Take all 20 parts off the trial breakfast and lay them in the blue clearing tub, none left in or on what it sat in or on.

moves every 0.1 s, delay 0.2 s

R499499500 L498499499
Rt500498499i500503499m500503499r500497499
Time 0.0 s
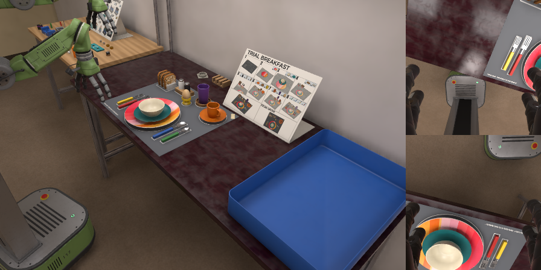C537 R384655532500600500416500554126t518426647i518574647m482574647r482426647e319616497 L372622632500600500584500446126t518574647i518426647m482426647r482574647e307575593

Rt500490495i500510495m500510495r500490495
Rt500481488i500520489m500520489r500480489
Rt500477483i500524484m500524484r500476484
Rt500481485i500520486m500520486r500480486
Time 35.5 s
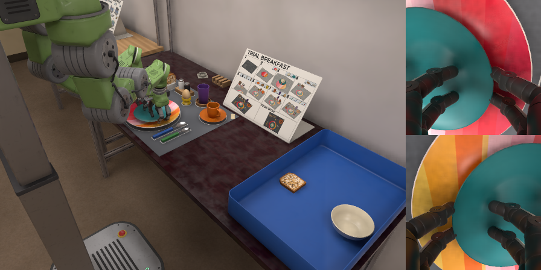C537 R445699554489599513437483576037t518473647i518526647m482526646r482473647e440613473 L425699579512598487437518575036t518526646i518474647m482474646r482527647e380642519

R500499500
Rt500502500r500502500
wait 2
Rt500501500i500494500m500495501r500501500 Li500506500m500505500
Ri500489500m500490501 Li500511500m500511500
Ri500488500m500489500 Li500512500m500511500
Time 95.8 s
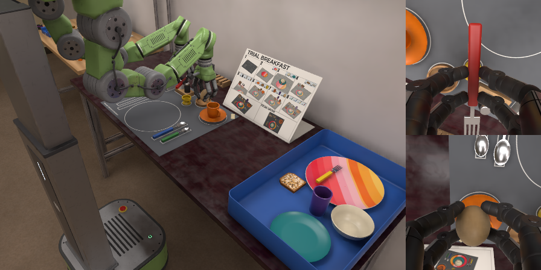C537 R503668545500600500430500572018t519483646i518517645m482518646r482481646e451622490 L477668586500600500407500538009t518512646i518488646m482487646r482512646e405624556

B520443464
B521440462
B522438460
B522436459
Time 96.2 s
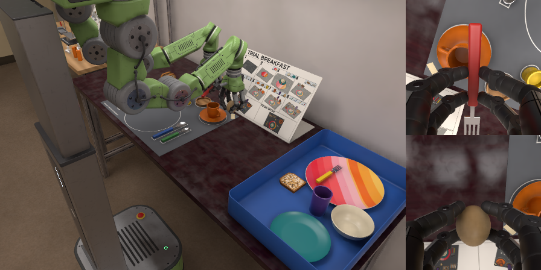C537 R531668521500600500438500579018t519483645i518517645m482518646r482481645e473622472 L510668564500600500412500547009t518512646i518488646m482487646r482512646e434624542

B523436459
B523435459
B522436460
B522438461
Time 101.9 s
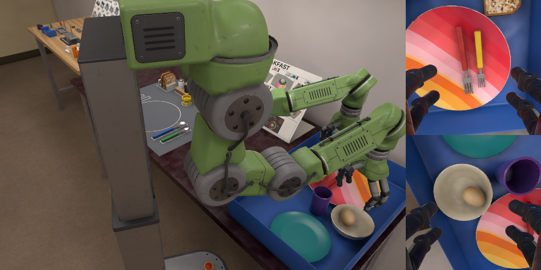C537 R612668408500600500455500590086t518449646i518551646m482551647r482449646e541622379 L614668458501600500452501588090t518553646i518447646m482447647r482553646e538622460

R497500519500482500500 L483500523501518501500
R498499518500482500500 L483500522500518501500
R497499518500482500500 L483499523500518500500
R497499519500483499500e504503509 L483499523501518500500
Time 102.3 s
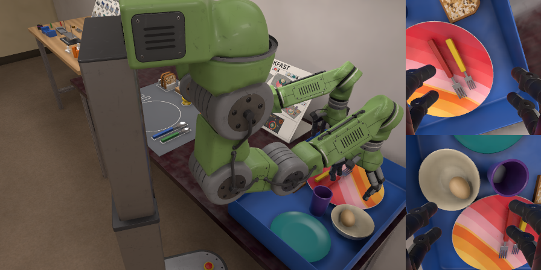C537 R611668416500600500432500574086t518449646i518551646m482551647r482449646e543622383 L606668468500600500479500598091t518554646i518446646m482446647r482554646e532623464

R497499519501483499500e504504509 L483500522501519500500
R498499519501482500500e505502509 L484500522500519501500
R498499518500482500500 L484499523500518501500
R497500518500482500500 L484499523500518500500
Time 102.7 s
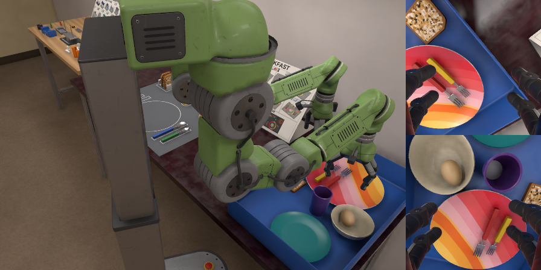C537 R610668425500600500415501553086t518449646i518551646m482551647r482449646e544623387 L599668478501600500508500600091t518554646i518446646m482446647r482554646e525624467

R497500519501482500500 L483500522501518500500
R497499519501483500500 L483499522501518500500
R498499518500483500500 L483499522500518500500
R498499518500482499500 L484499522500518501500
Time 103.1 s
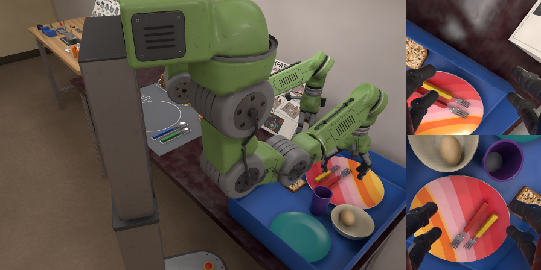C537 R609668433500600500404500527086t518449646i518551646m482551647r482449646e546623391 L592668489501600500535500594091t518554646i518446646m482446647r482554646e520624470

R498499518501482499500 L484500522501518501500
R498499518501483500500 L484500521501518500500
R497499518500483500500 L483499521500518500500
R497499518500482500500 L483499522500518500500e492493505
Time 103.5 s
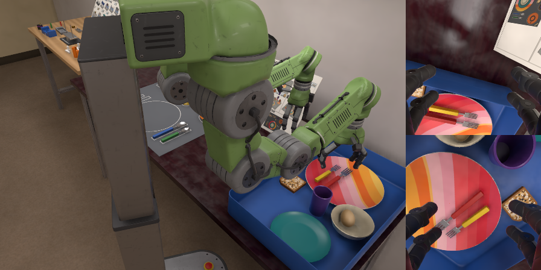C537 R609668442500600500400500500086t518449646i518551646m482551647r482449646e548622396 L586668499500600500560500580091t518554646i518446646m482446647r482554646e515623473

R497499517501482500500 L483499522501518500500
R498499516501483499500 L484499522501518500500
R498499515500485499500 L484500521500518500500
R498499511500489500500 L485499520500517500500
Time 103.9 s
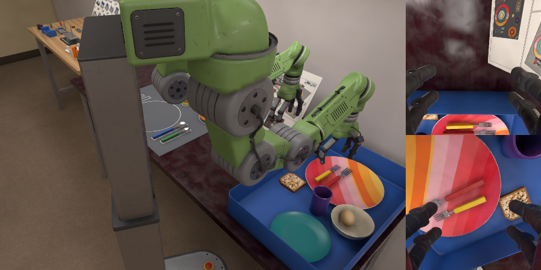C537 R608668450500600500404500473086t518449646i518551646m482551647r482449646e550620400 L578668509501600499580500560091t518554646i518446646m482446647r482554646e511620475

R498499507501493500500 L485499519501516500500
R499499503501496500500 L489498514501512500500
L492498508500508501500
L496499503500504501500
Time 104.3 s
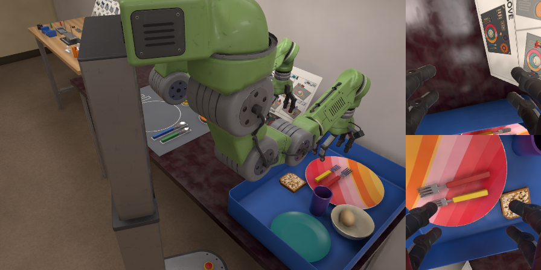C537 R608668455500600500409500459086t518449646i518551646m482551647r482449646e551619404 L572668518501600499592499538091t518554646i518446646m482446647r482554646e508619477

hold
hold
hold
hold
R499499498 L499499498
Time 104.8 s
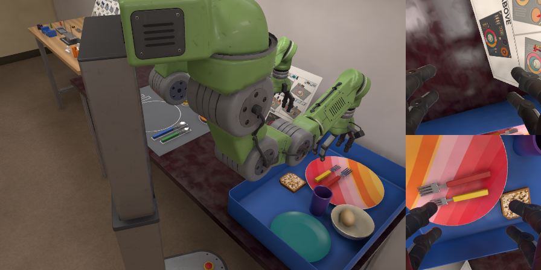C537 R608668455500600500409500458086t518449646i518551646m482551647r482449646e551619404 L571668520500600499594500534091t518554646i518446646m482446647r482554646e508618478

L499499497
R499499498
L500499498
hold
hold
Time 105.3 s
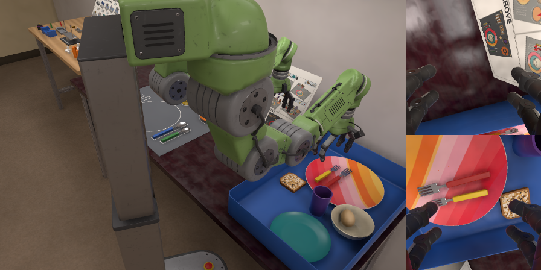C537 R608668455500600500409500458086t518449646i518551646m482551647r482449646e551619404 L571668519500600499594500534091t518554646i518446646m482446647r482554646e507618478

L499499499
B499505502
B497512504
B495519507
B493525510
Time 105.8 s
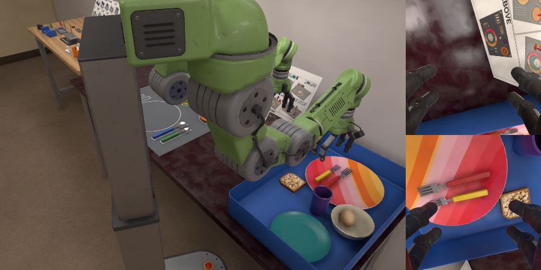C537 R608668455500600500409500458086t518449646i518551646m482551647r482449646e551619405 L571667520500600499594500534091t518554646i518446646m482446647r482554646e507618478

B491531512
B489536514
B488541516
B486546518
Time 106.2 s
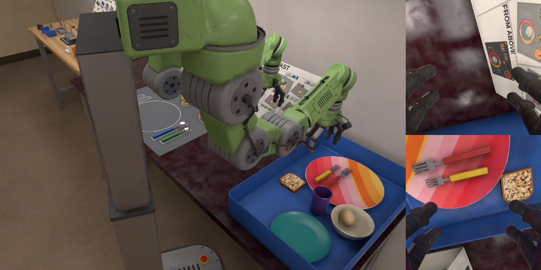C537 R601668468500600500410500455086t518449646i518551646m482551647r482449646e545619416 L562667532500600499593500537091t518554646i518446646m482446647r482554646e499618489

B485550520
B484553521
B483556522
B483558523
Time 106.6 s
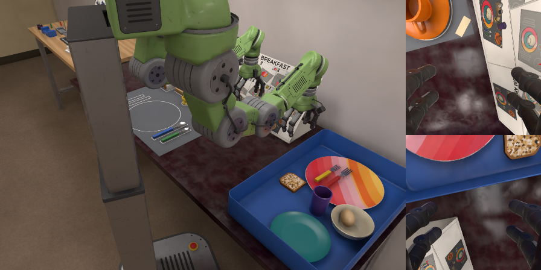C537 R586668492500600500413500451086t518449646i518551646m482551647r482449646e533619437 L544667554500600499591500542091t518554646i518446646m482446647r482554646e484618507

B482560524
B482561524
B482561524
B482559524
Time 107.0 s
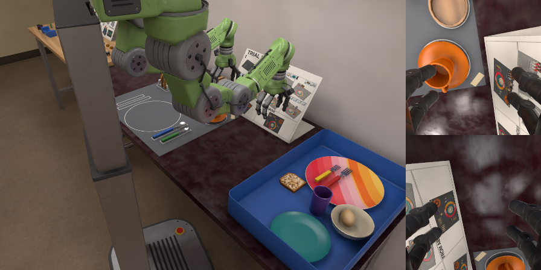C537 R565668523500600500417500445086t518449646i518551646m482551647r482449646e517619464 L519668581500600499588500548091t518554646i518446646m482446647r482554646e463618530

B483558523
B483556522
B484553521
B485550520
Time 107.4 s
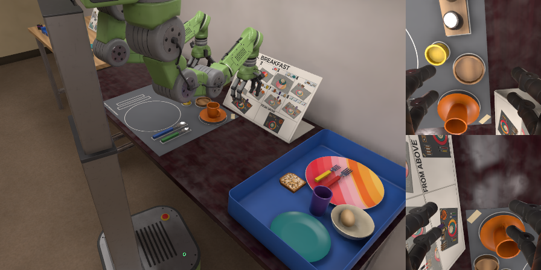C537 R542668553500600500421500439086t518449646i518551646m482551647r482449646e498619490 L492668607500600499584500554091t518554646i518446646m482446647r482554646e439618552

B487546518
B488542516
B489537514
B491531512
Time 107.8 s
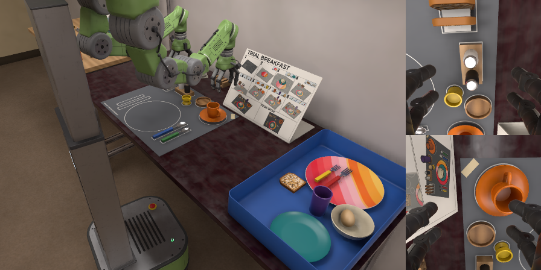C537 R521668576500600500425500434086t518449646i518551646m482551647r482449646e481619511 L467668628500600499580500559091t518554646i518446646m482446647r482554646e418618569

B493525510
B495519508
B497512505
B498505502
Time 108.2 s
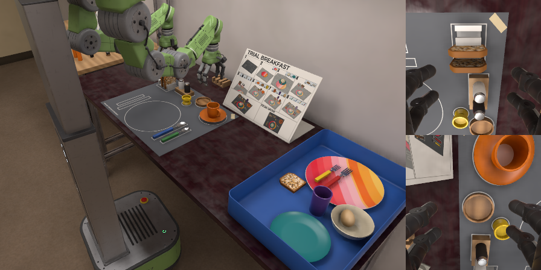C537 R506668590500600500428500431086t518449646i518551646m482551647r482449646e469619523 L451668640500600499578500562091t518554646i518446646m482446647r482554646e404618579

hold
hold
hold
hold
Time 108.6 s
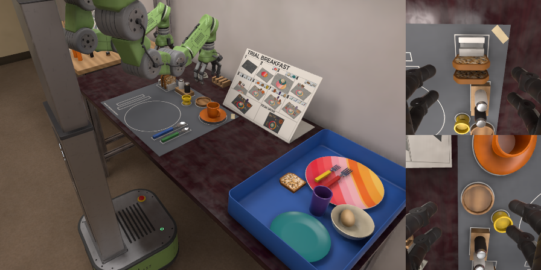C537 R503668593500600500428500430086t518449646i518551646m482551647r482449646e467619526 L447668642500600499578500563091t518554646i518446646m482446647r482554646e401618582

hold
hold
hold
hold
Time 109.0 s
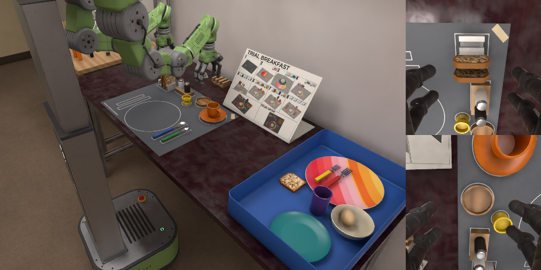C537 R503668593500600500428500430086t518449646i518551646m482551647r482449646e467619526 L447668642500600499578500563091t518554646i518446646m482446647r482554646e401618582

R495505500 L497505501
R489514502500499500500 L493513504501499500500
R487525503 L491524506
R488534503 L492532506501499500500
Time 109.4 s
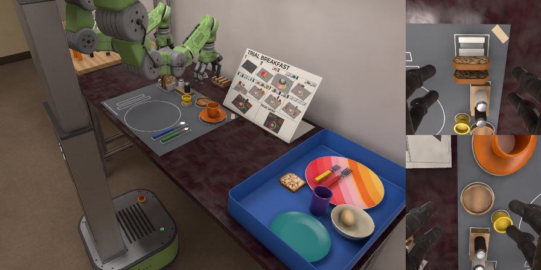C537 R502669593500600500428500430086t518449646i518551646m482551647r482449646e466620526 L447669642500600499578500563091t518554646i518446646m482446647r482554646e401619582

R492542502 L496533503
R497545500 L499530500
R500541498501499500500 L500523498
R501535497 L500514498
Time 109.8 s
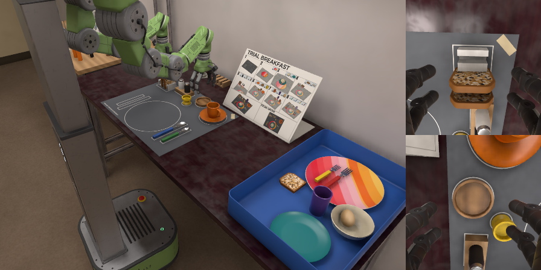C537 R498684595500600499429499430086t518449646i518551646m482551647r482449646e464624526 L444681645500600500577500564091t518554646i518446646m482446646r482554646e400624582

R501525498501500499500 L499506498
R500516498
R499507499
L500499499
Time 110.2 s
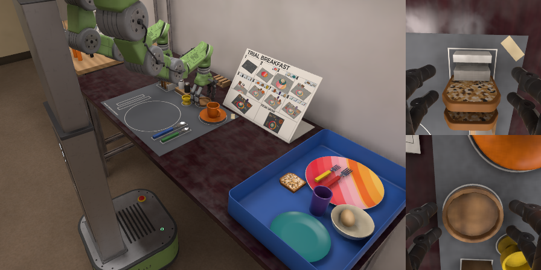C537 R498700595499600499429499429087t518449646i518551646m482551647r482449646e464627526 L444689645500600500577500564091t518554646i518446646m482446646r482554646e400627581

R500500498
hold
hold
hold
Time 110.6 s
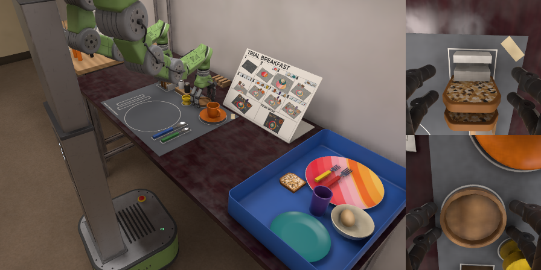C537 R498701595500600500429500429087t518449646i518551646m482551647r482449646e464627526 L444689645500600500577500564091t518554646i518446646m482446646r482554646e400627581

L499499499
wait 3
Rt500506500i500494500m500494500r500506500 Lt500492500i500506500m500506500r500494500
Rt500512500i500488500m500489500r500512500 Li500512500m500511500r500488500
Rt500512500i500487500m500488500r500513500 Lm500512500
Ri500495500m500490500r500506500 Lt500496500i500506500m500505500r500495500
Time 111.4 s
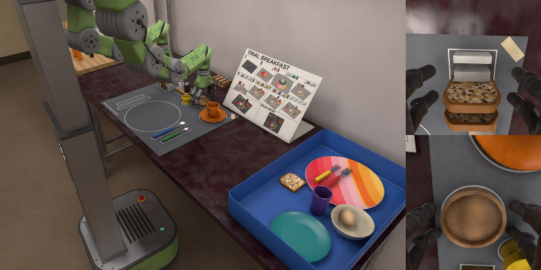C537 R498701595500600500429500429085t518450646i518551646m482551647r482449646e464627526 L444689645500600500577500564089t518552646i518447646m482447646r482553646e400627581

Rt500494500m500498500r500501500 Lt500504500r500499500
Rt500498501i500491500m500492500r500508500 Lt500501500i500505500m500506500r500493500
Rt500504500i500484499m500485499r500515499 Lt500496500i500512499m500513499r500487499
Rt500510500i500481498m500481498r500520498 Lt500490500i500517498m500518498r500481498
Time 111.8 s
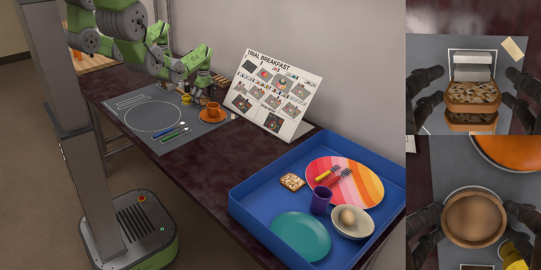C537 R498701595500600500429500429072t518456646i518544646m482545647r482456646e464627526 L444689645500600500577500564074t518547646i518457646m482455646r482545646e400627581

Lm500518498
Rt500508499 Lt500499500i500492501m500502500r500498500
R500495499 L499494499m500503500
R500486499 L499485499
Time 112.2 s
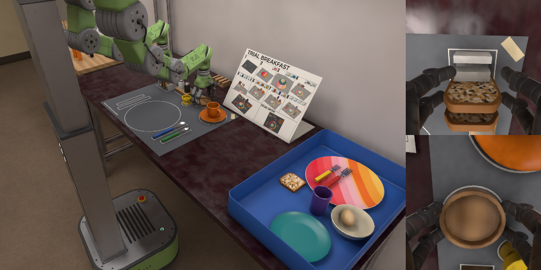C537 R498701595500600500429500429068t518457647i518541647m482542646r482456646e464627526 L444689645500600500577500564051t518539646i518472645m482456646r482543646e400627581

R499472499 L500473499m500505500r500497500
R499459499 L500462498r500496500
R500451499 L502455497m500506500r500495500
R501448498 L505452494
